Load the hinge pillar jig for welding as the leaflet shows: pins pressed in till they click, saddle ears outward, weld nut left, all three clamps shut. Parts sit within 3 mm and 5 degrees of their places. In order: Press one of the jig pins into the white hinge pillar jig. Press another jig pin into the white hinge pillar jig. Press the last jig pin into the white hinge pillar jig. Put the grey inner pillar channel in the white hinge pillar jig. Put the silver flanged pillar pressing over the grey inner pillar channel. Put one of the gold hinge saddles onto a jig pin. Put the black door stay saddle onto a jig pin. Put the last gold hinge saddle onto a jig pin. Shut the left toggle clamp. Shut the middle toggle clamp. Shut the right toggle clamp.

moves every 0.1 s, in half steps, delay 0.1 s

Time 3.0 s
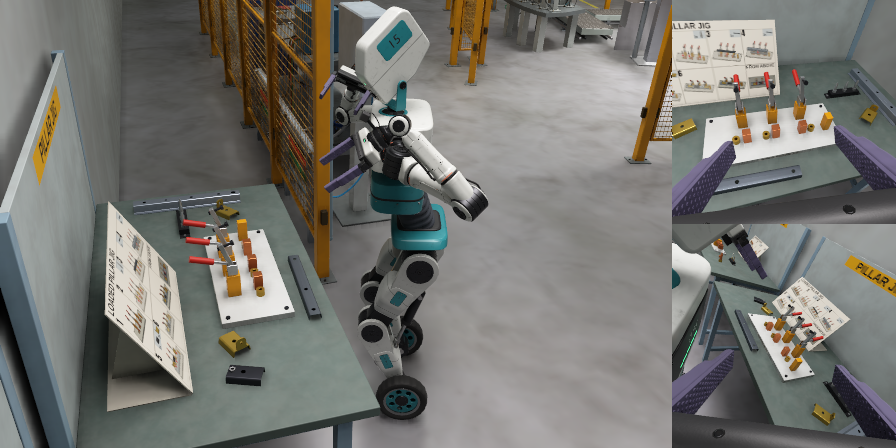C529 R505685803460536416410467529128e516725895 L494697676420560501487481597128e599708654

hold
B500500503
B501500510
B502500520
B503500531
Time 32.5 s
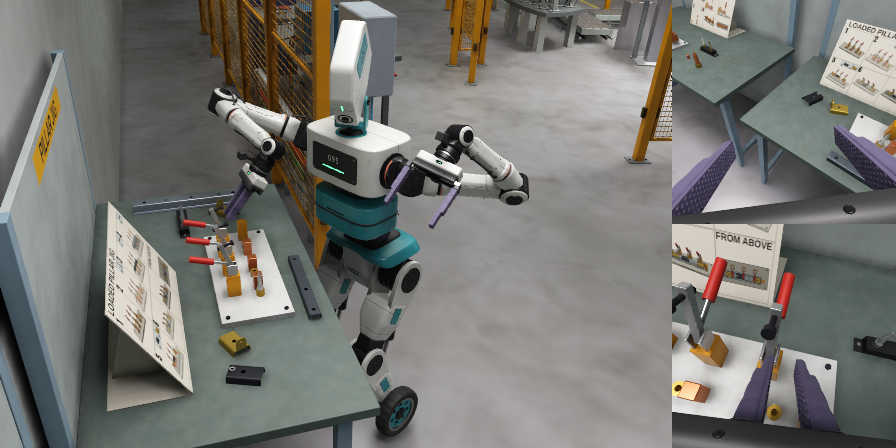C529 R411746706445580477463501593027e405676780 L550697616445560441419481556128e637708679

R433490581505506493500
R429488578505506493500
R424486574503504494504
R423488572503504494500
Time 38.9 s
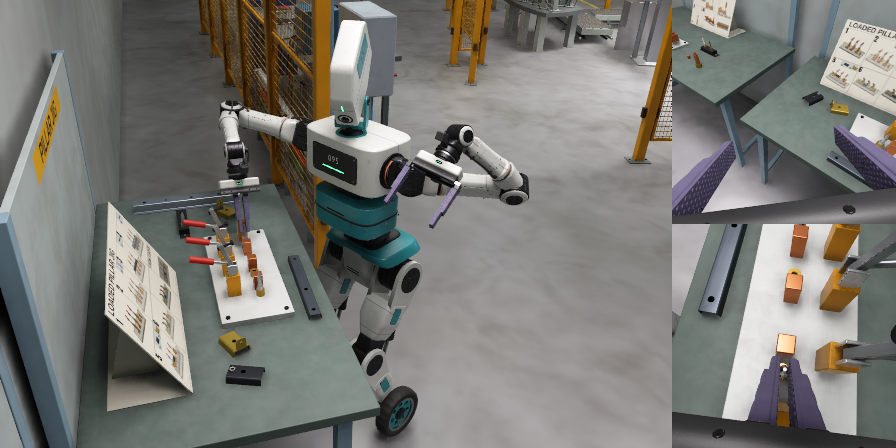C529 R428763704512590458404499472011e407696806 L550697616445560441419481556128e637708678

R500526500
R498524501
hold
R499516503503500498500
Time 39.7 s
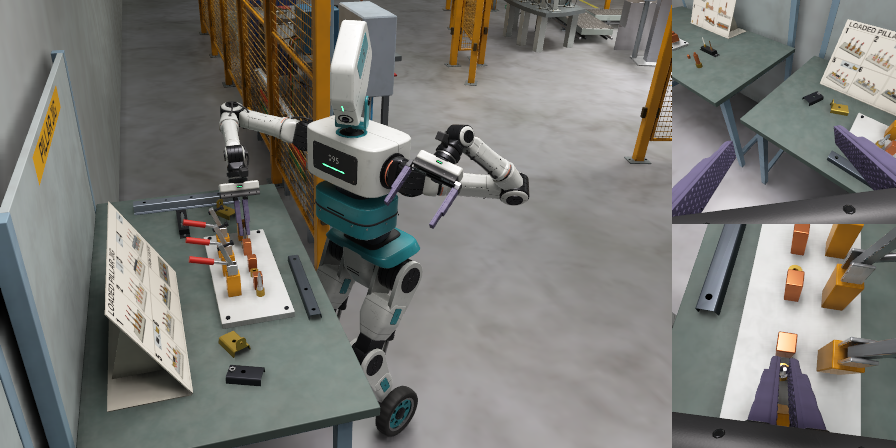C529 R428765704512589457404500472011e407697806 L550697616445559441419481556128e637708679

hold
hold
R500500500
hold
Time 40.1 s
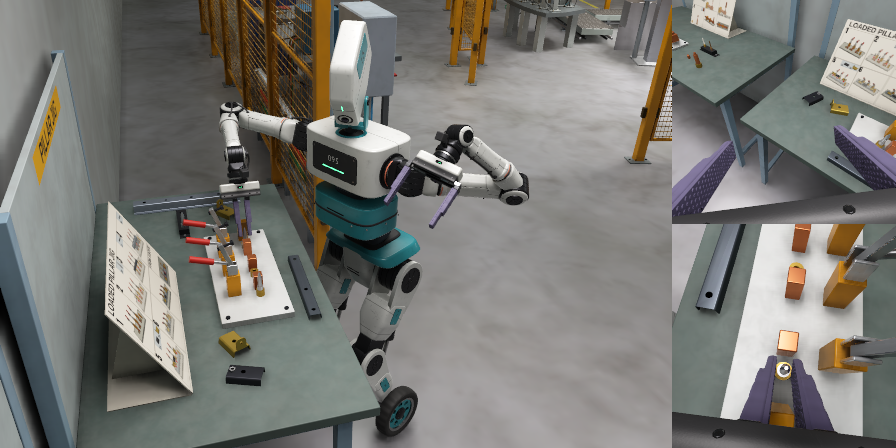C529 R428766704512590458404500472018e407697806 L550697616445560441419481556128e637708678

hold
hold
R500474500
R497450502500502500500
R474442515500512500500
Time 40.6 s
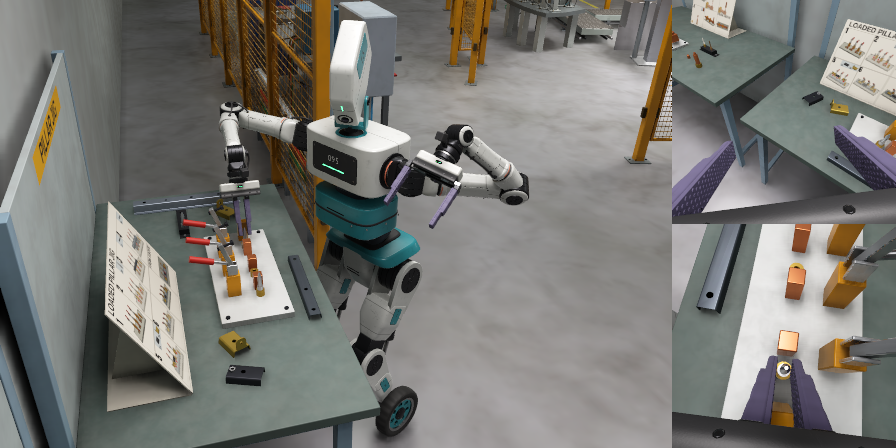C529 R428764704512590458404500472018e407697806 L550697616445560441419481556128e637708678

R448448526500524500504
R428466540499536498500
R416488546502542499507
R411500549502544499500
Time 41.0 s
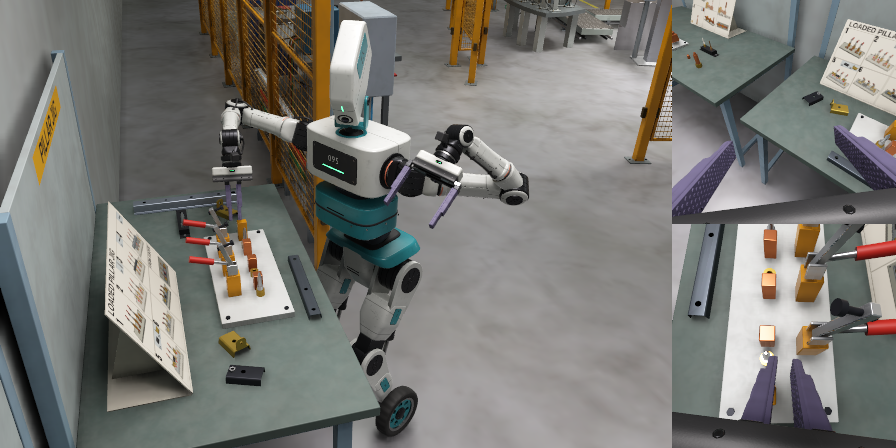C529 R415753711503590456400500493018e413698817 L550697616445560441419481556128e637708678

R411504549500544500509
R411504549501546502500
R411504549501546502500
R409504550500544500500
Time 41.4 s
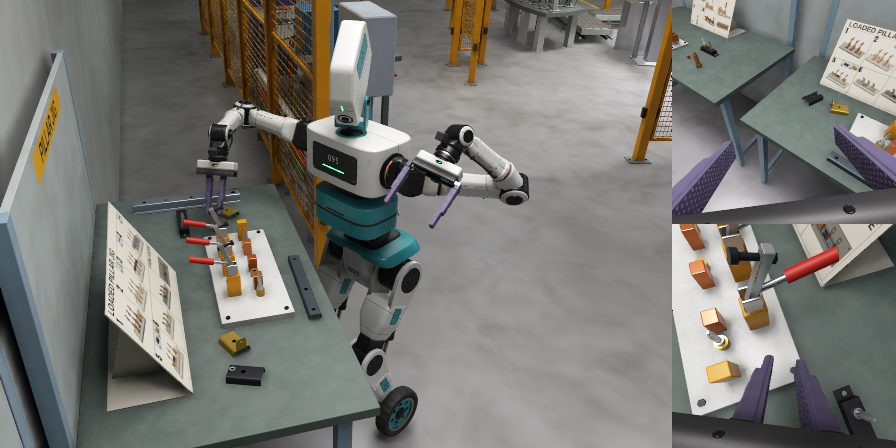C529 R398753720490590457403500523028e417701823 L550697616445560441419481556128e637708678

R410504552500544500505
R413508553501544502500
R416518551501544502500
R431540540501534502500
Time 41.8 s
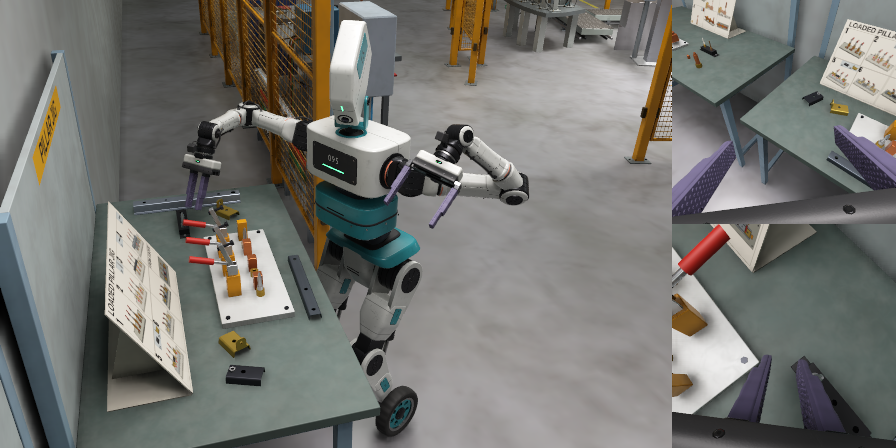C529 R378754731477590463416501554033e420703826 L550697616445560441419481556128e637708679

R451562527501524502500
R476562514
R495550503501504502500
R503528501
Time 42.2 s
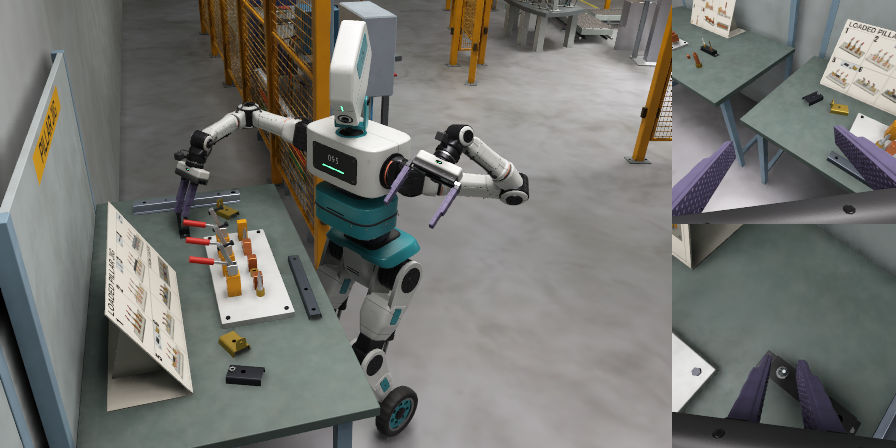C529 R367766737470590468427500569033e420704826 L550697616445560441419481556128e637708679

R502508499
hold
hold
R500500500500500500467
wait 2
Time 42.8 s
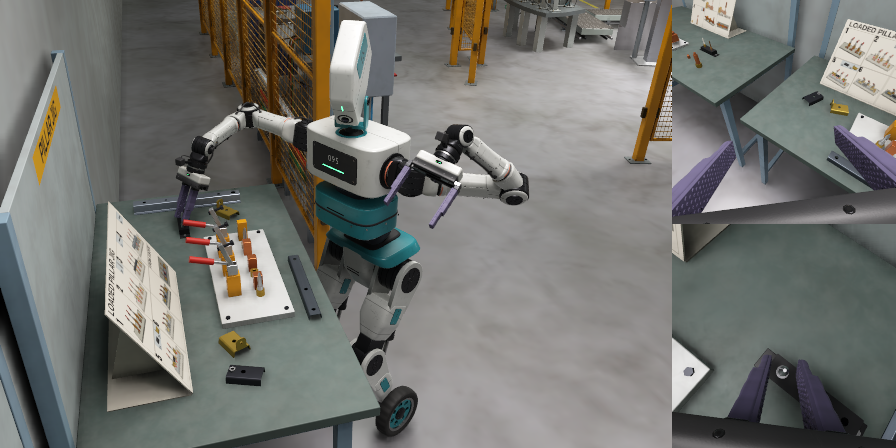C529 R367769737469590468428500569033e420704826 L550697616445560441419481556128e637708678

hold
hold
hold
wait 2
R500474500
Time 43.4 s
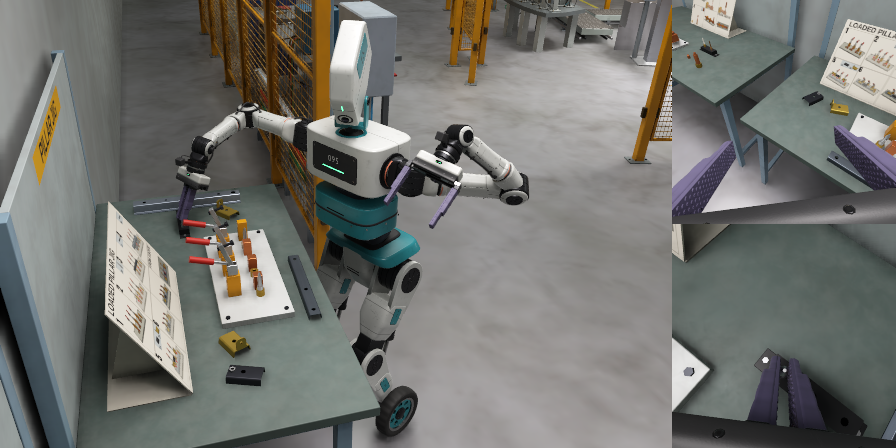C529 R367769737469590468428500569011e420704826 L550697616445560441419481556128e637708678

R500444500
R504418495
R510406490500498500500
R527408478
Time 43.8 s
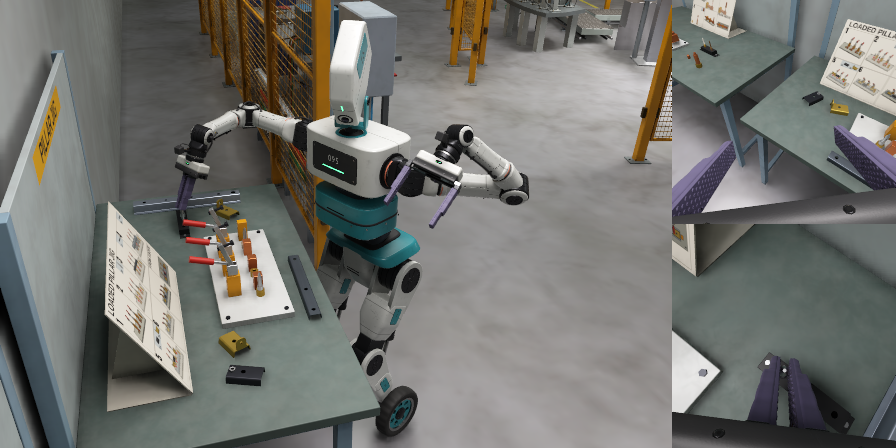C529 R368756737469590468428500569011e420704826 L550697616445560441419481556128e637708678

R546420468502496499500
R565446453502494499500
R576474444500492500500
R582492438500492500500
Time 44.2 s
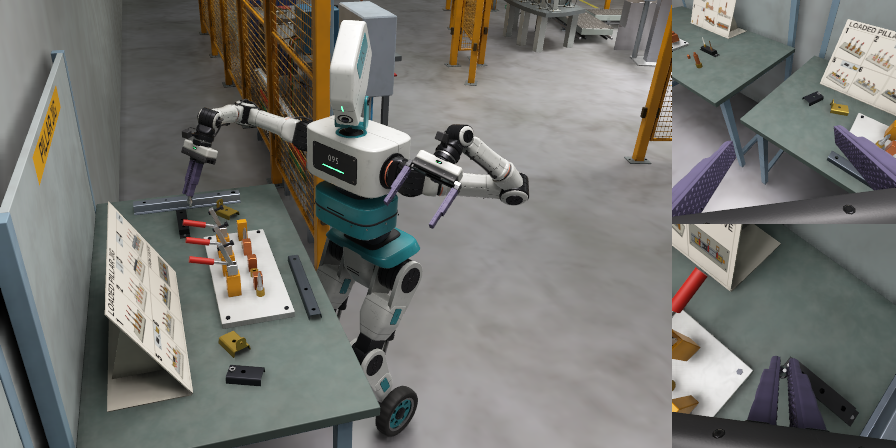C529 R379741729470590468425499566011e416700822 L550697616445560441419481556128e637708678

R584502437499492498500e476478465
R584504437499492498500
R585504439499492498500
R585506439499492498500
